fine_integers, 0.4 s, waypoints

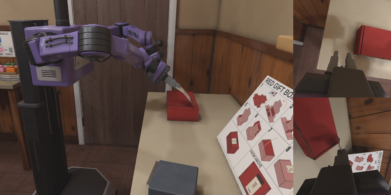R 584 -68 945, 82 1 -57, 57 1 82, 0. L 517 217 940, 50 2 -87, 4 -100 0, 24. Base. Camera 548 -1060 1245, -9 94 -34, 99 10 2
58415,-6789,94537,16266,16600,8590,24,51737,21713,94013,-30212,-672,-8094,2392,0,0,0

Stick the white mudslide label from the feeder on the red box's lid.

59328,1038,94653,16047,16886,8784,114,51752,21690,94045,-30224,-665,-8102,2392,-9,0,3
